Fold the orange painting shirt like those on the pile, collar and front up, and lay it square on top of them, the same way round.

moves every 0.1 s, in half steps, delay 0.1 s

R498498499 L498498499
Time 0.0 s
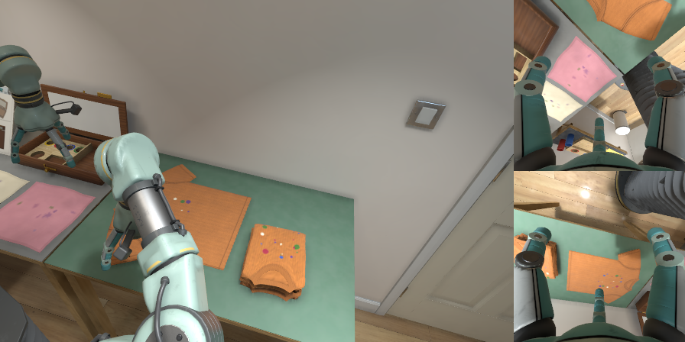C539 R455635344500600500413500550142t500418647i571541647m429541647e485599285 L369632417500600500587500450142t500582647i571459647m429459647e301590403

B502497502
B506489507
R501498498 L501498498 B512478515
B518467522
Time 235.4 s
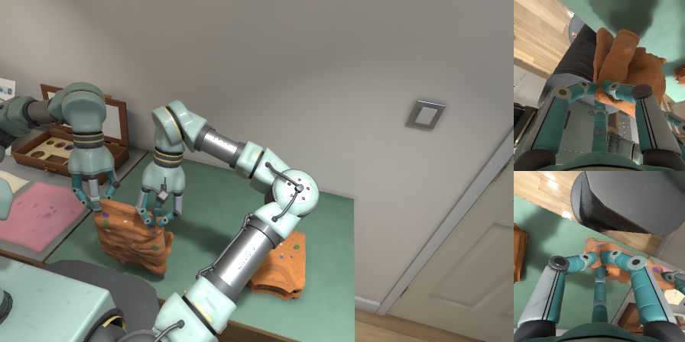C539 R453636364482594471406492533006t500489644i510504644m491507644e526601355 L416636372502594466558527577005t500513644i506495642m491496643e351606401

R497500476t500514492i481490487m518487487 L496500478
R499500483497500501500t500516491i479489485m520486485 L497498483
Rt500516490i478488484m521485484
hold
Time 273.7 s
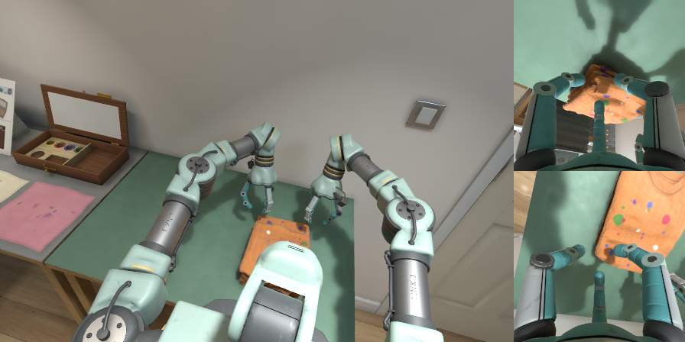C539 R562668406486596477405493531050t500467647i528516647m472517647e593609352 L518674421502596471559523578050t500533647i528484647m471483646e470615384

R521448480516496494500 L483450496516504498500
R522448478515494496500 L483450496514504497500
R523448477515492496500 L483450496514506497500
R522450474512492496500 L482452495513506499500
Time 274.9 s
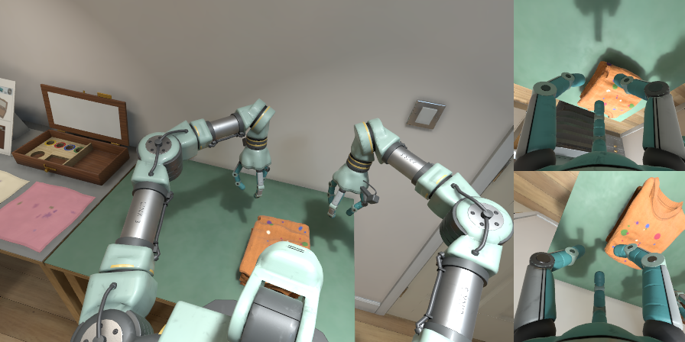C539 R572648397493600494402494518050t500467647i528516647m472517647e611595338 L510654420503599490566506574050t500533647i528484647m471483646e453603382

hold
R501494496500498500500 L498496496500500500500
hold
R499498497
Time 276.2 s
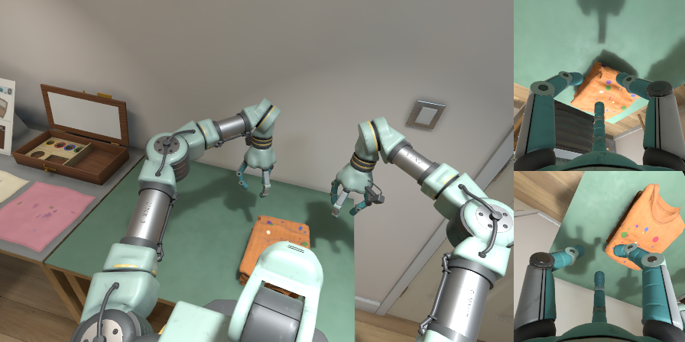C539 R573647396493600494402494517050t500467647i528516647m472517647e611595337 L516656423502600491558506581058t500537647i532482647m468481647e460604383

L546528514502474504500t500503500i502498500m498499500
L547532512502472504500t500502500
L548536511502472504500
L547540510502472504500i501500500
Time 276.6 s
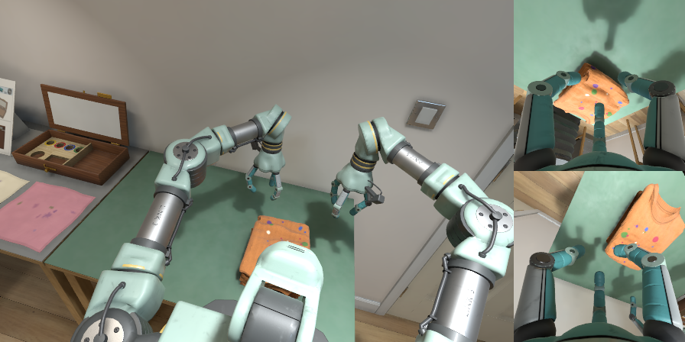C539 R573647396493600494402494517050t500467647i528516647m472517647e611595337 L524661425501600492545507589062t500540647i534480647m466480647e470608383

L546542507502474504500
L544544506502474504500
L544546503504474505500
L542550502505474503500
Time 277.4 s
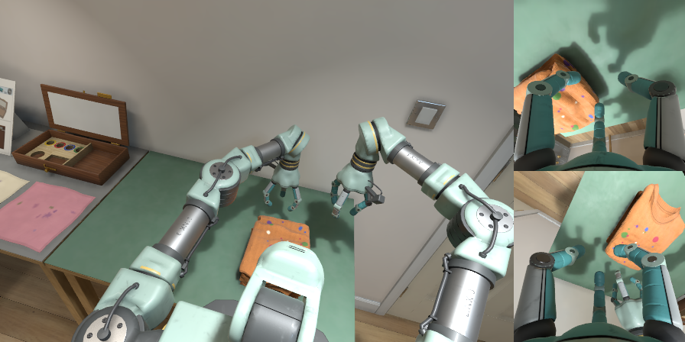C539 R573647396493600495402494517050t500467647i528516647m472517647e611595337 L537677428499600494520506598063t500540647i534480647m466480647e489619380

L508542491
L504538491
L501530491
L497520486
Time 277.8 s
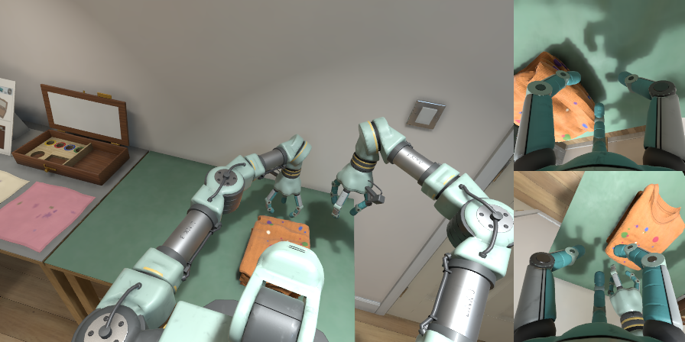C539 R573647396493600495402494516050t500467647i528516647m472517647e611595337 L539684427498600495518505598063t500540647i534480647m466480647e490623379

L495510482
L495502479
L493500478
L493498478
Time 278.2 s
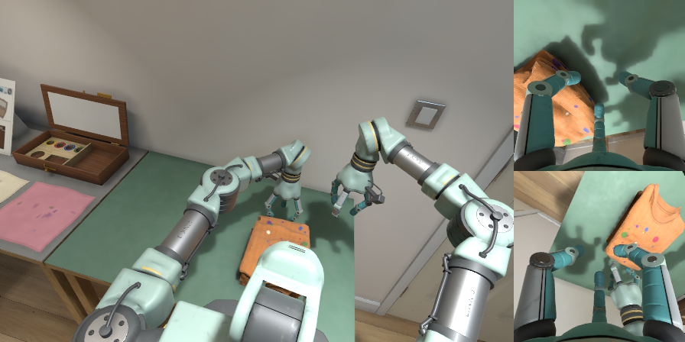C539 R573647396493600495402494517050t500467647i528516647m472517647e611595337 L538686425498600495518505598063t500540647i534480647m466480647e486623381

L493498478
L493498478
L493498481
L496496485
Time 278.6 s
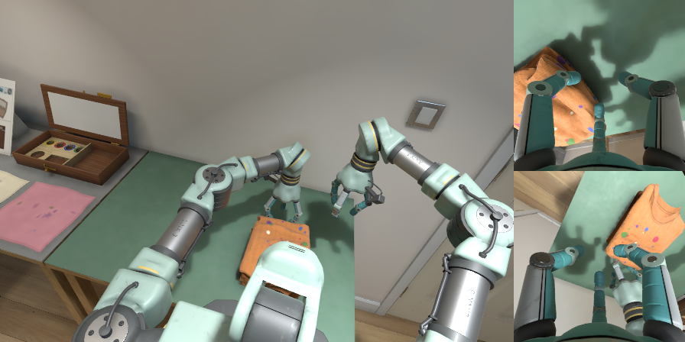C539 R573647396493600495402494517050t500467647i528516647m472517647e611595337 L538686422498600495518505598063t500540647i534480647m466480647e482623382

hold
L497496493
hold
hold
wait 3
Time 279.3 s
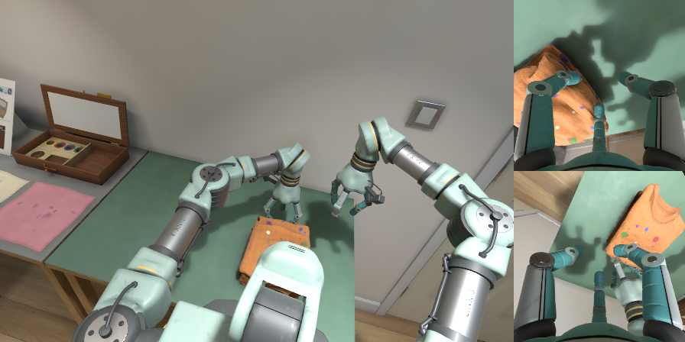C539 R573647396493600495402494517050t500467647i528516647m472517647e611595337 L538686421498600495518505598063t500540647i534480647m466480647e481623382

L495498497
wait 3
L498498496
hold
hold
L497498493
L495496489
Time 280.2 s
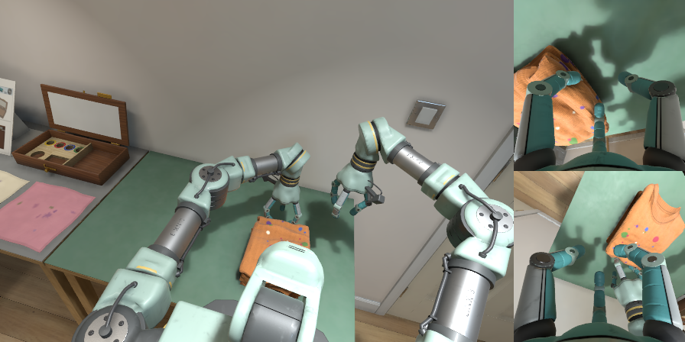C539 R573647396493600495402494517050t500467647i528516647m472517647e611595337 L537686421498600495518505598063t500540647i534480647m466480647e481623382

L494496487
L496496485
L496496485
L496496488
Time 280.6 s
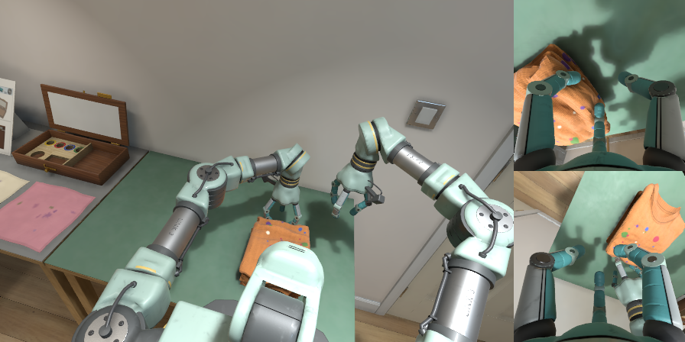C539 R573647396493600495402494517050t500467647i528516647m472517647e611595337 L537686419498600495518505598063t500540647i534480647m466480647e479623383

L497496491
hold
hold
hold
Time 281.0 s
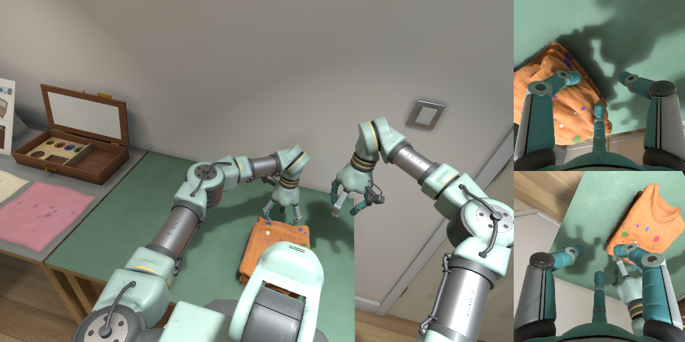C539 R573647396493600495402494517050t500467647i528516647m472517647e611595337 L537685418498600495518505598063t500540647i534480647m466480647e478623383

hold
L500494507
L502492516
L503486521
L500478522
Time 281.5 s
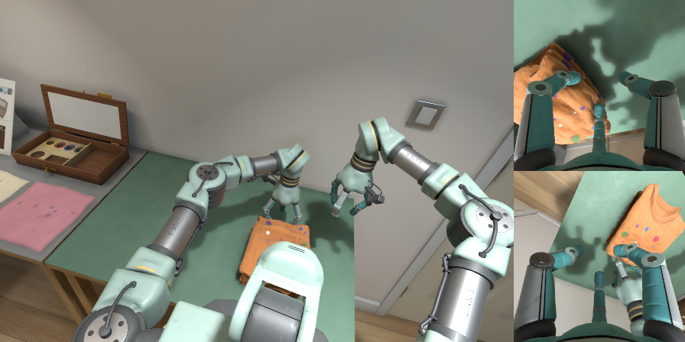C539 R573647396493600495402494517050t500467647i528516647m472517647e611595337 L537685421498600495518505598063t500540647i534480647m466480647e480622382

L497466519501502498500
Rt500499500i501501500m499500500 L493454514501504498500
R499496494500496500500 L487444508501506498500
R499496490501494498500t500498500i502501500m498501500 L482438505500508500500t500501500i501499500m499499500
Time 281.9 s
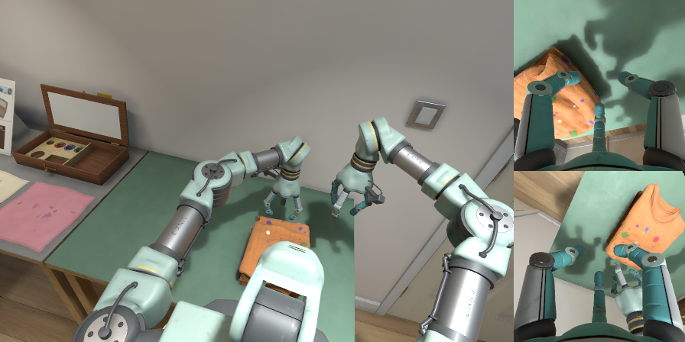C539 R573647396493600494401494516051t500467647i529517647m471517647e611595337 L537679424499600495520505598063t500540647i534480647m466480647e482619382

R503494485501490498500 L474436499501508498500
R503494481503486499500t500497500i503501500m498501500 L466436497503508499500t500502500i502499500m498498500
R506492477503482499500 L456436490504510498500t500502500i502499500m498499500
R504492476503480499500t500496500i503502500m497502500 L450436485506510499500t500503500i503498500m497498500
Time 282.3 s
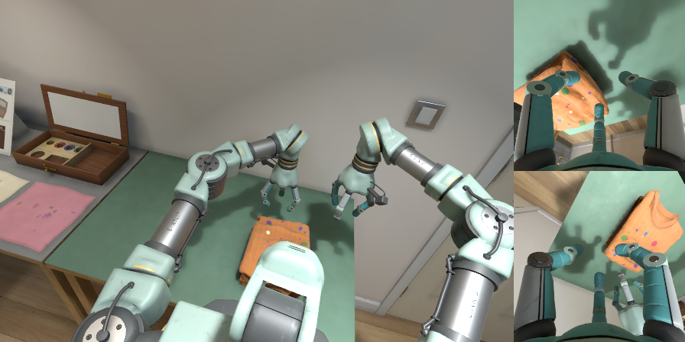C539 R574646394494600495401494509056t500464647i531518647m469518647e613594336 L533669424499600496524504597066t500541647i536479647m464479647e477612382

R506492473503480499500 L443438481506512499500
R507492471503478499500t500497500i503502500m497502500 L438440478506512499500t500503500i503498500m497498500
R508492470504476498500t500498500 L436444477504512498500m498499500
R508492470504474498500t500497500i503502500m497502500 L435450475503512499500t500503500i502499500m497499500e431476499
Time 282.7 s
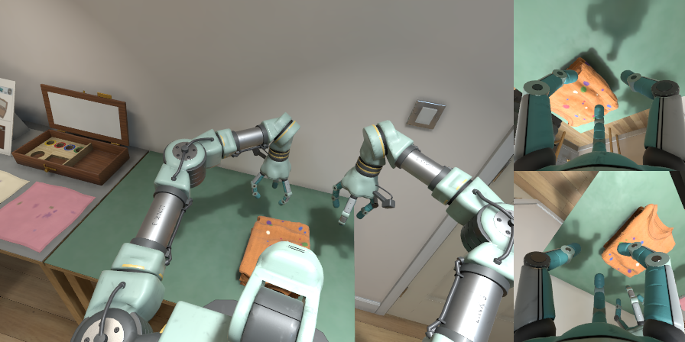C539 R575645390495600496400495497063t500460647i534520647m466520647e616593333 L523660421500600500531500595073t500544647i539478647m462477647e464605383

R510490468504474498500t500497500m497502500 L437454475501514498500i502499500
R510490468502472497500t500497500i503502500m497502500 L438458473500514500500t500503500i502499500m497499500
R511490466501472498500t500497500i503502500m497502500 L437460472500514500500i502499500m498499500
R509492465501472498500t500497500i503502500m497502500 L436464469500514500500t500503500i502499500m498498500
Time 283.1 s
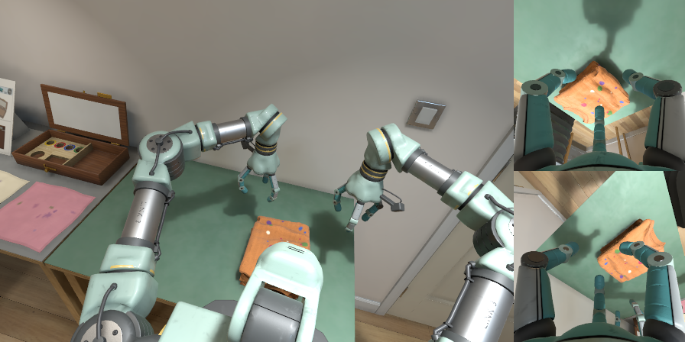C539 R577644385497600497402496482070t500457647i537522647m463522647e620592329 L514653418500600500538500593078t500547647i541477647m459477646e453601382

R511492466503474499500t500496500i503502500m496502500 L437466468500516500500t500502500i502499500
R510492468504474498500t500496500i503502500 L439468466499516502500t500502500i502499500m498499500
R510490468504474498500t500496500i503502500m497502500 L441472465499516502500i502499500
R508490470502474497500t500497500i504502500m497502500 L441476465499514502500t500502500i502499500m498499500
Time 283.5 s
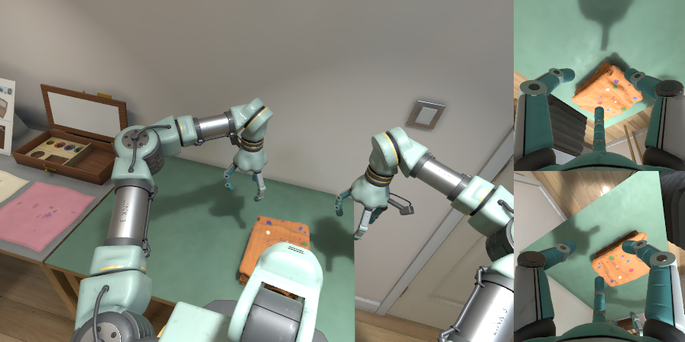C539 R579643380498600499405498468078t500452647i540524647m459524647e623591325 L504648413500600500545500589082t500550646i543475647m457475646e442598380

R508492470502476497500t500497500m497502500 L446480466500514500500
R509492472501478498500t500497500i503502500m497502500 L447482467500512500500t500502500i502499500m498499500
R508494474501480498500 L451484469500512500500
R507494478501482498500t500498500i502501500m498501500 L457486471500510500500
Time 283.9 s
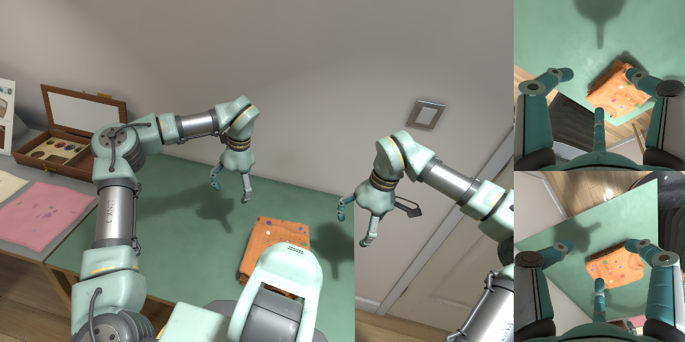C539 R580642376499600499410499457085t500449647i543525647m457525647e625590322 L496646409500600501551500586086t500551646i544475647m456475646e435597378

R505494482501486498500 L462490474500510500500t500501500
R504494483501488498500 L470492477498508499500
L478496486498506499500
L489496491
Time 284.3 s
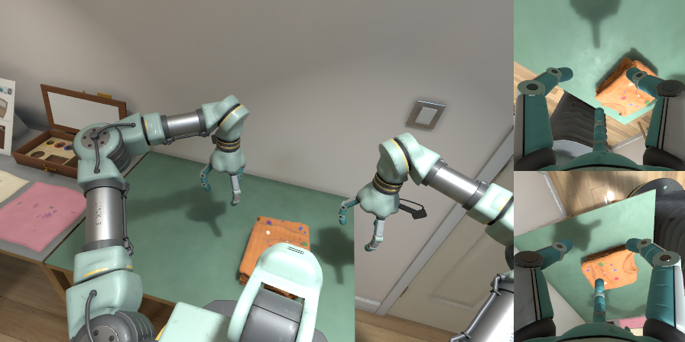C539 R581642374500600500413500450088t500448647i545526647m455526647e626590320 L491644405500600500555500583087t500552646i545474647m455474646e428596375

hold
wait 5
L500496500
hold
hold
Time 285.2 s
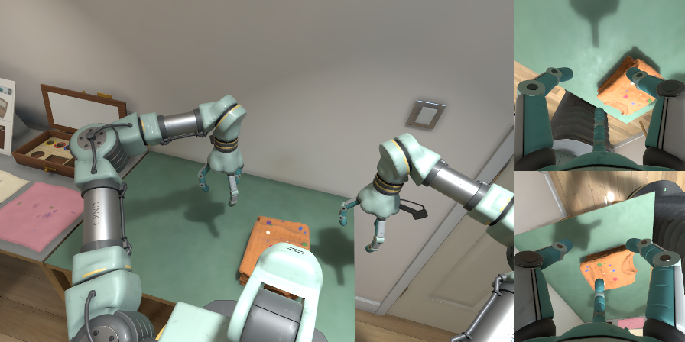C539 R581642373500600500414500449088t500448647i545526647m455526647e627589320 L490644404501600500556500583087t500552646i545474647m455474646e426596375

L499498497
hold
hold
hold
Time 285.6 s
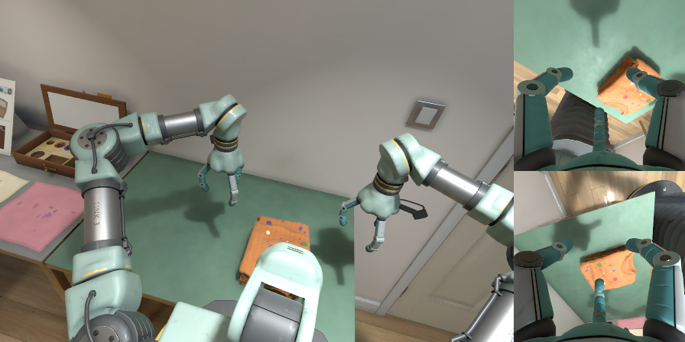C539 R581642373500600500414500449088t500448647i545526647m455526647e627589320 L490644404501600500556500583087t500552646i545474647m455474646e426596375

hold
hold
hold
hold
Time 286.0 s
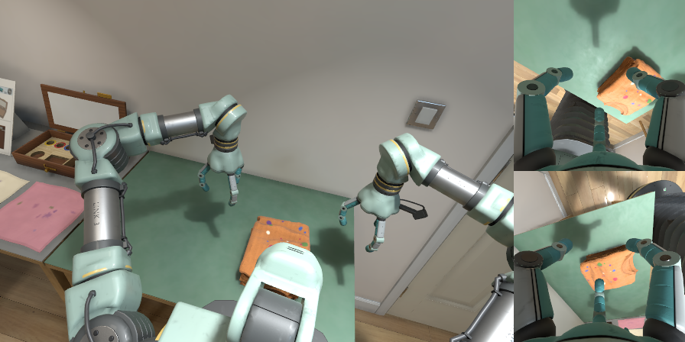C539 R581642373500600500414500449088t500448647i545526647m455526647e627590320 L490644404501600500556500583087t500552646i545474647m455474646e426596375

done
